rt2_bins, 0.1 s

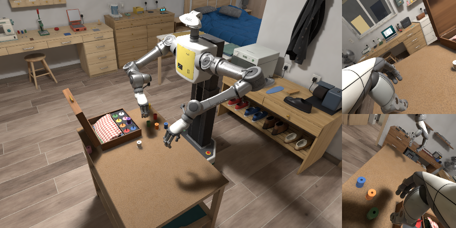R 531 115 136, 0 0 -100, 17 99 0, 46, tips 13 19 134, 25 82 135, 7 82 136, -11 82 132. L 564 498 193, 9 -6 -99, -99 -9 -9, 50, tips 13 -18 134, 25 -83 136, 7 -83 135, -11 -84 131. Base. Camera 1090 1250 1054, -46 -67 -59, -83 55 2

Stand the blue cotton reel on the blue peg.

0 117 135 126 128 128 128 141 128 128 128 128 128 128 128 128 128 128 128 128 128 128 128 128 128 128 132 128 128 128 128 128 128 128 128 128 128 128 128 128 128 128
